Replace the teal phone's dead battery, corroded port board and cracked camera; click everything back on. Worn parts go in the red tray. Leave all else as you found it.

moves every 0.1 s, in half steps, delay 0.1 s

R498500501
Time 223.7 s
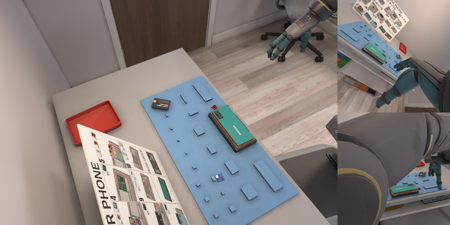C554 R584616389500600500403500476081t513490603i518589604m503590605e675569356

B501498501
B504493502
B508485504
B513476506
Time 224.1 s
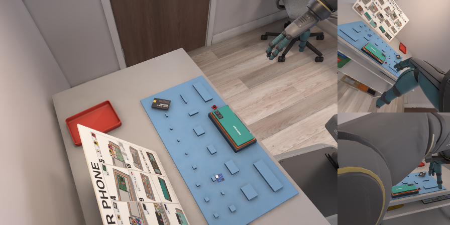C554 R582616390500600500403500475081t513490603i518589604m503590605e673569358

B517469509
B521462511
B524456512
B527450514
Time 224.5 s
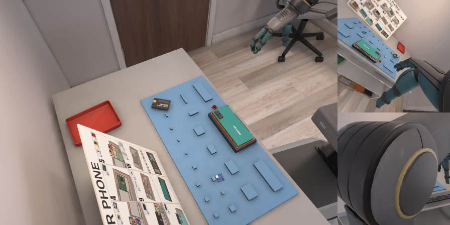C554 R570616400500600500404500472081t513490603i518589604m503590605e661569370

B530445515
B532441516
B534439517
B535437518
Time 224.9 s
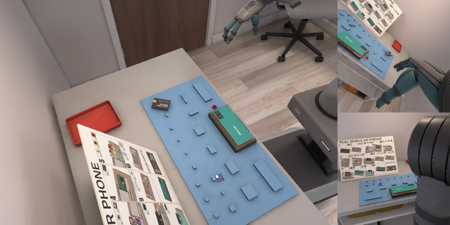C554 R549616414500600500405500468081t513490603i518589604m503590605e642569388

B536435519
B536434519
B536436518
B534438517
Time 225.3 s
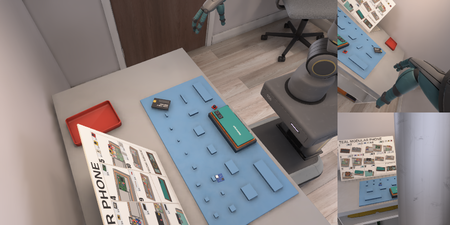C554 R525616429500600500407500463081t513490603i518589604m503590605e619569408

B533441517
B531444516
B528449514
B525454512
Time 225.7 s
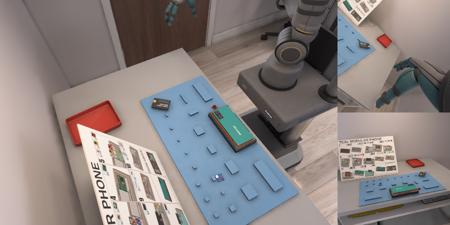C554 R502616441500600500409500458081t513490603i518589604m503590605e599569424

B521460511
B518467509
B514475507
B510483505
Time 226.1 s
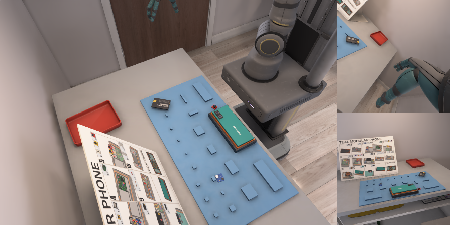C554 R491616447500600500410500456081t513490603i518589604m503590605e586569433

B505491503
hold
hold
hold
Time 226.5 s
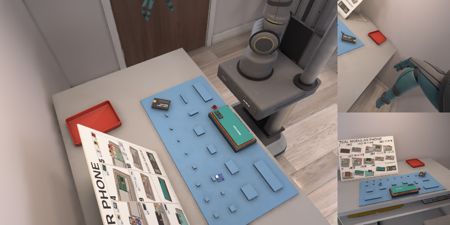C554 R489616448500600500410500456081t513490603i518589604m503590605e584569434

hold
hold
Ri499500500m500494500
Ri497500500m500472495
Ri496500500m501453477
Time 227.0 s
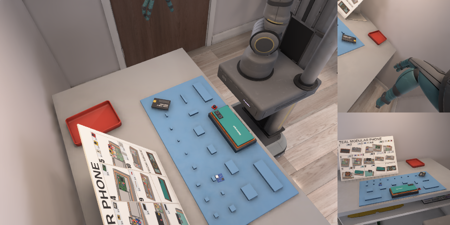C554 R489616448500600500410500456081t513490603i517589604m503579605e584569434

Ri496500500m502458464
Rm503477467
hold
hold
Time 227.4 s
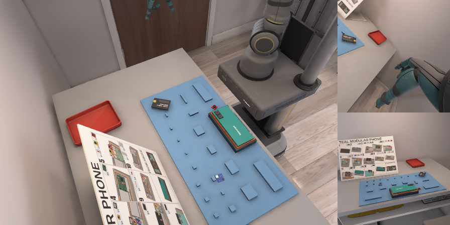C554 R489616448500600500410500456061t513489603i513589604m505537567e584569434

Rm500500495
R499500496t500502501i500493502
R504498473t500508501i500488496
R506498445t500510498i500485490
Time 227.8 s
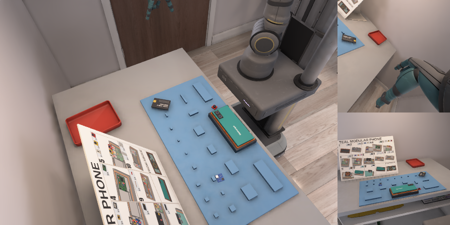C554 R489616446500600500410500456051t513493604i513577603m505537562e585569434

R512496411497500499500t500511494i500488486
R515494389t500508494i500491491
R516494374495500498500i501490496
R518494367t501500490i501490499
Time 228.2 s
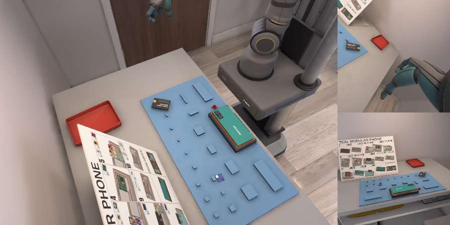C554 R492615431500600499410500456033t513506604i513565592m505537562e590570432

R517494365t500502488i502489500
R519494364497500497500t501509491i501495500
R518494363495500498500t501510495i501495500
R519494364t501510498i500496500
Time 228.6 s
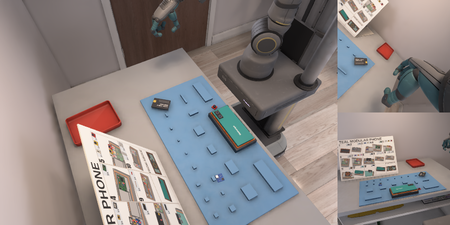C554 R495614406502600497410500456019t514514591i515555592m505537562e594570430

R518494363496498499500t501511499i500497500
R518494363496498499500t501509499
R518494363t500502499i501497499
R519496364495500498500t500505497i502490495m500500498
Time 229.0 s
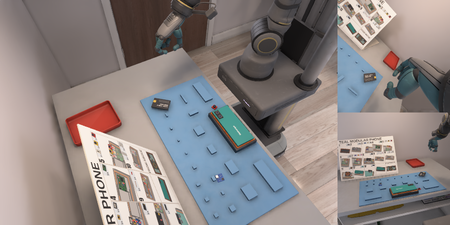C554 R498614386502600496410500456009t515523590i515553592m505537562e593570429

R529502368495500498500t500501500i499500500m500499500
R541510374495500498500t500503501i499503502m500500501e483500487
R562526392496500499500i499505502e510502486
R581540415496500499500
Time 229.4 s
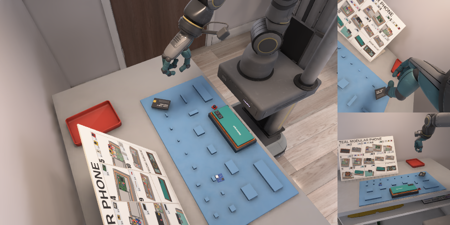C554 R507616363504600493410500456006t514526591i515552591m505537562e590570427

R599558449496500499500i500501500
R607568480495498498500
R605574504495500498500
R598574515
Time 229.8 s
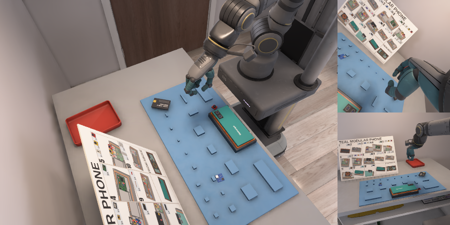C554 R522625359504600491411500455006t514526591i515553592m505537563e602572427

R582572516497500497500
R565570516
R542564511
R523556507
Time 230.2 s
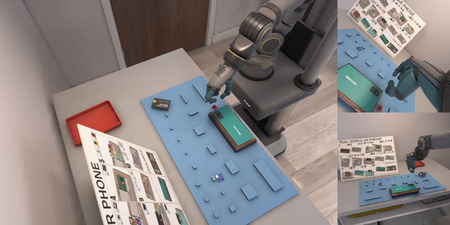C554 R534637361505599489410500455006t514526591i515553592m505537563e612576430

R510538503
hold
hold
hold
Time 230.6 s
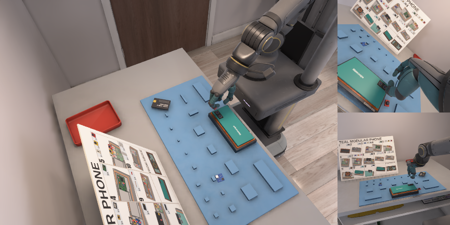C554 R536642361506599490411500455006t514526591i515553592m505537563e612576430

hold
R498500501498500501500
hold
hold
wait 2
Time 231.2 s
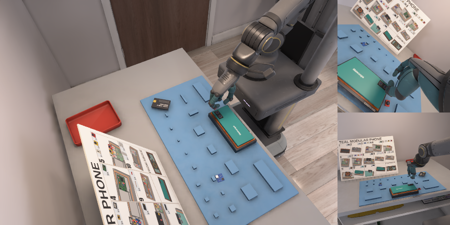C554 R535642361505599489411500455006t514526591i515553592m505537563e613576430

hold
hold
hold
hold
hold
R496500501
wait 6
R498520501
R498540501
R498556501
R498556501
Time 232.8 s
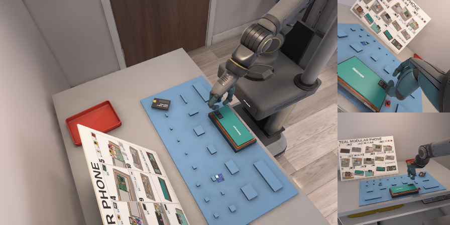C554 R535646361505599489411500455006t514526591i515553592m505537563e611575429

R498546501
R498536501
R498524501
R498516501
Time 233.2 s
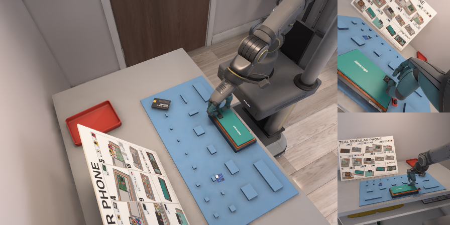C554 R535653361505599489411500455006t514526591i515553592m505537563e608574428

R498508501
hold
hold
hold
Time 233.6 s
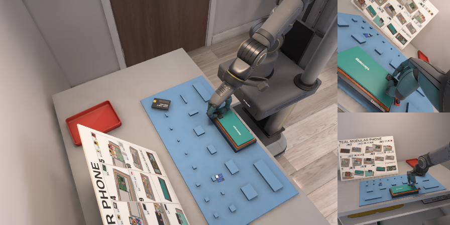C554 R535655361505599489411500455006t514526591i515553592m505537563e607574427

Rt500505500i500495500
R498500501
Rt500502500i500495500
Rt500501498i500498498
Rt501505496i501494496m500500498
Rt501510495i502491495m500500497
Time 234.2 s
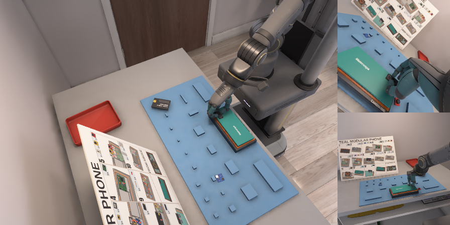C554 R535655361505599489411500455004t514527591i515550592m505537563e607574427

Rt501511495i502491495
Ri502490495m500500497
hold
Rm500500497
hold
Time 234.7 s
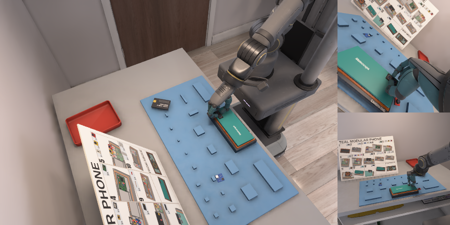C554 R535655361505599489410500455004t515527591i516550592m505537557e607574427

hold
R498498501m500500498
R498496501
R498494501
R498492501m500500498
R500490500
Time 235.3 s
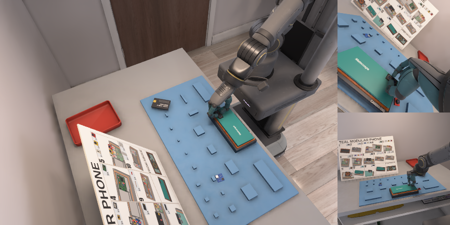C554 R535654361505599489411500455004t515527591i516550592m505537555e608574428

R498488501
R498484501
R498482501
R498480501
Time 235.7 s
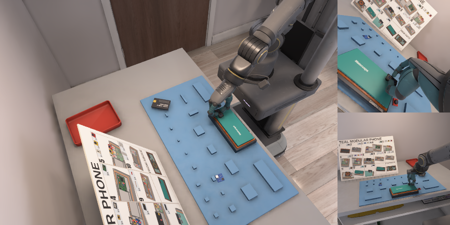C554 R535652361505599489411500455004t515527591i516550592m505537553e609574428

R498478501
R498476501
R498474501
hold
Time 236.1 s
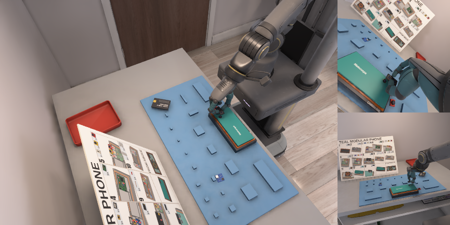C554 R535648361505599489411500455004t514527591i516550592m505537553e610575429

hold
R498496501501500497500
hold
hold
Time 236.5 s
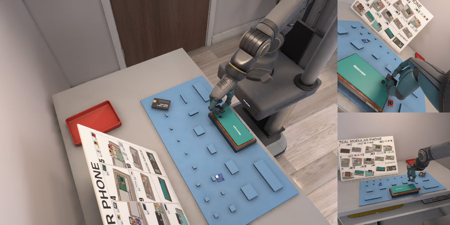C554 R535647361506599489410501455004t514527591i516550592m505537553e610575430

R498500501500500500500
R487500494t501510495i501491495m500501499
R471500483501502502500t501509495
R447502468t501508496i501492496
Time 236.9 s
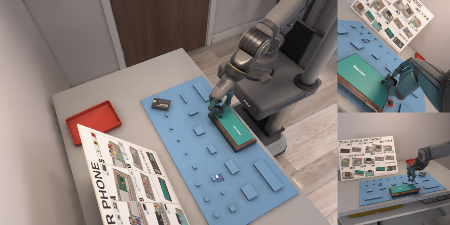C554 R534647360506599489410500456004t514527591i515550592m505538553e609574428

R429504459501504502500e427484453
R423514454i501493496e416486453
R428526457499504503500t501507496
R446540466
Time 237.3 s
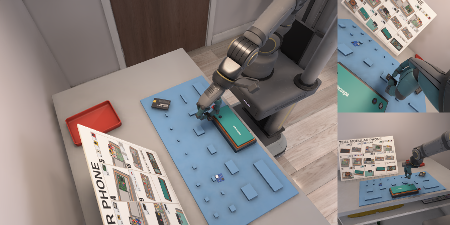C554 R523649353505599490410500457004t515527591i515550592m505538552e596572420

R468548479
R486550490499502503500
R496546499t500507497
R498538501
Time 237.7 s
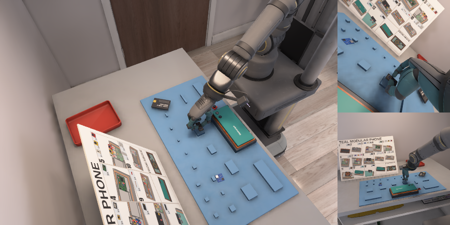C554 R519657351503599490409499458004t515527591i515550592m505538552e591573415

R499526503
Ri501494497
hold
hold
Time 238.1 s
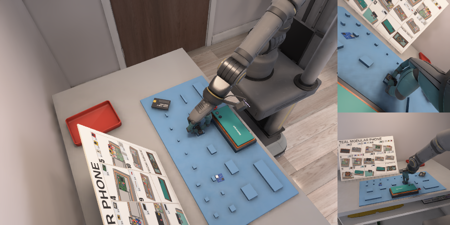C554 R519660351503599490409499459004t515527591i515550592m505538552e590573413

hold
Rt500504498i500497498
R498498501t500500501i500499500
R498496501t500499500i500501500
R498490501t500498500i500502500
R498478501t500497500i500503500
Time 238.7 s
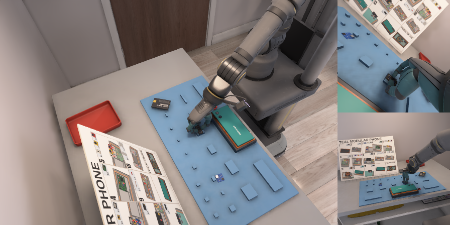C554 R519659351503599490409499459006t515526591i515551592m505538552e591573413

R500462500499500498500t499493500i499508500m500499504
R509446501t498490499i498513500m500498506
R520434502499498498500t498486501i498516500m500499507
R547436503t499485506i499517506m500500505
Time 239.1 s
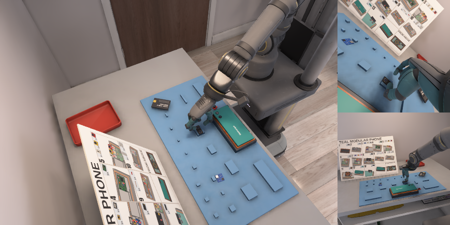C554 R520652351504599489409499458022t513516591i513564592m505536558e592572418

R573442504499496498500t500486509i500512509m500500504
R595454506i500507507
R599466506499496498500t500495503i500504503
R593484506t500498501
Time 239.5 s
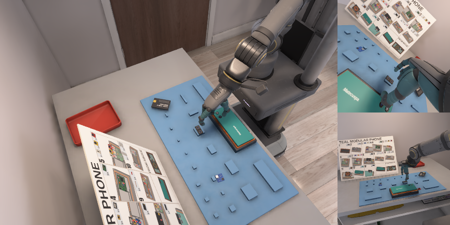C554 R533644351504599489410499457042t513502600i513577601m505536562e605573424

R580502506
R554522505501498497500
R530532502
R511528501
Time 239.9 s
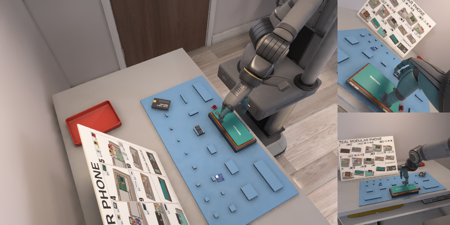C554 R544645352505599489410500456043t513501600i513578601m505536562e613576428

R503518501
hold
hold
hold
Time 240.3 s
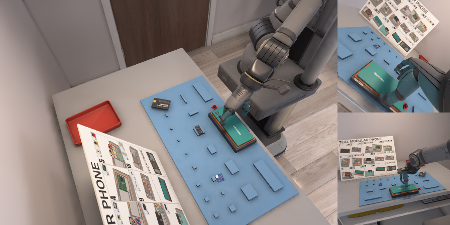C554 R545648352505599490410500456043t513501600i513578601m505536562e613576427

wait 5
R498512501
R498524501
R500532500
R500532500
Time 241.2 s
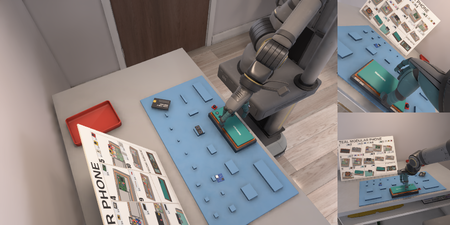C554 R545651352505599490410500455043t513501600i513578601m505536562e612576426

R500526500
R498520501
R498514501
hold
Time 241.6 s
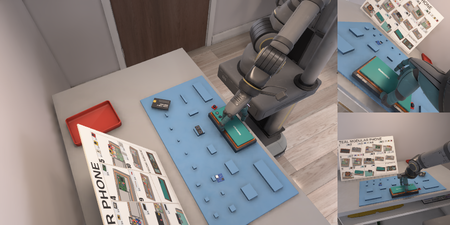C554 R545655352505599490410500456043t513501600i513578601m505536562e611576425

R498504501
hold
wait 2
Rt500504495i500495494
Rt500505494
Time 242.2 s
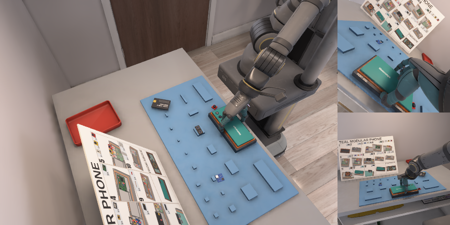C554 R545655352505599490410500456041t513502599i513576600m505536562e611576425

Rt499505494i500495494
Rt499502499i500499501
Rt500505503i500494502m500500499
Rt501510503i501488501m500500497
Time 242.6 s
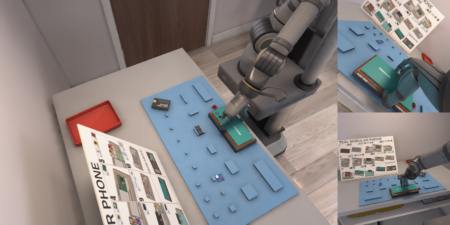C554 R545655352505599489410500456037t513505596i513573597m505536562e611576425

Rt501515501i502484498
Rt501515499m500500497
Rt501515498i502486497m500500497
Rt500510499i500491498
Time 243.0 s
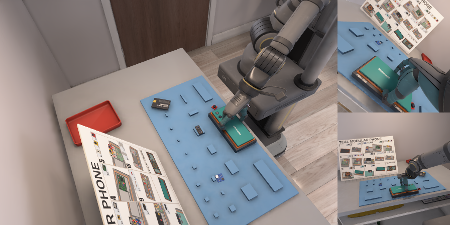C554 R545654352505599489410500456033t513508597i514570597m505536558e611576425

Rt500505500i500495499m500500497
Rt500502500i500498499m500501498
Rt500502500i500498500m500501500
hold
Rm500500502
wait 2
Rm500500501
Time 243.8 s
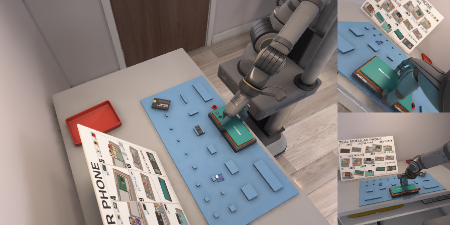C554 R545654352505599489410500455034t513507597i513570596m505537558e611576425

hold
hold
R498500501
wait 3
R498500501
Ri500497499
Rt499503499
hold
Rt500502500i500498500
R497502503t500500501i500499500
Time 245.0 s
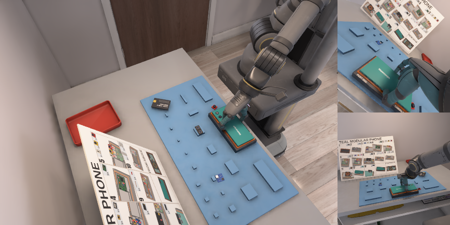C554 R545654352505599489410500455034t513507596i513570596m505537558e611576425

R497506503t500499501i500501501
Rt500498502i500502502
Rt500498503i500503504
Rt500497505i500504505
R499506503499500498500t500496506i500507508m500500501
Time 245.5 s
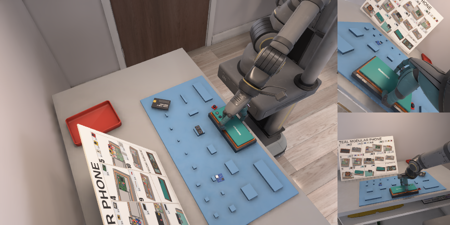C554 R545655352505599489410500455039t513503600i513574599m505537558e611576425

R498504501t500496505i500507506m500500503
Rt500496501i500504502
Rm500500503
Rt500497499
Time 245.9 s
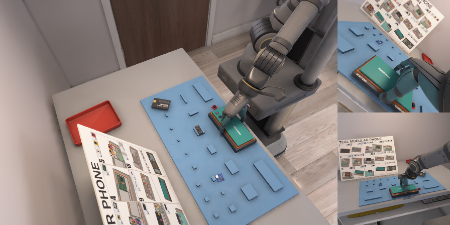C554 R545655352506599489410500455046t513500603i513580604m505537561e611575425

Ri500500499
Rt499498499
Rt498499499
Rt500501500
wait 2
Rt501502498i500496496
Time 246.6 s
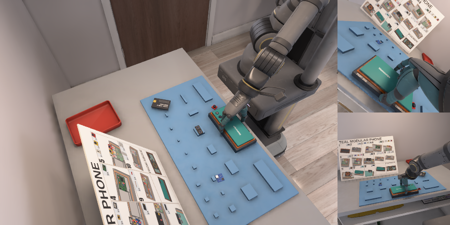C554 R545655352506599489410500455048t512498603i513580603m505537562e611575425

Rt501505494i500495494
Rt500505494i500495494
Rt500505494i500496494
Rt500505494i500496494
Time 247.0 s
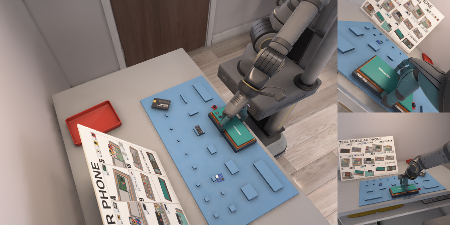C554 R545655352506599489410500455039t513504597i513574596m505537562e611575425

Rt500503497i500499500
Rt499504501i500496502m500500499
Rt499503503m500500498
Rt500505501i501494499m500500497
Rt500505499i500495498
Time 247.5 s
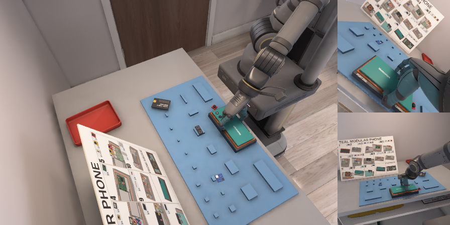C554 R545655352506599489410500455036t513506596i513571596m505537560e611575425

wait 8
Rt500502500i500498500
Rt500500501i500499500
Rt500499501i500501501
Rt500499502i500502503
Rt499499503i500503504
Rt499498504i500504504
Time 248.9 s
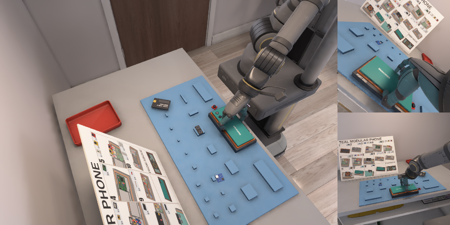C554 R545655352505599489410500455038t512504597i513573597m505537559e611575425

Rt501493508i500505508m500500501
Ri500506507m500500502
R498498501t501497502i500504503m500500503
Rt499500499
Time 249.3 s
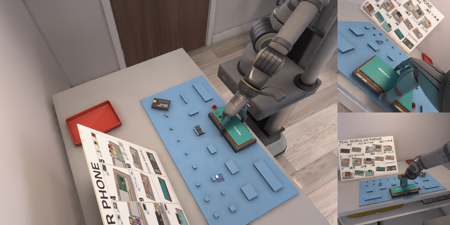C554 R545655352506599489410500455048t513498604i512580604m505537561e611575425

Rt499500499
hold
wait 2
Rt500504496i500495494
Rt500505494
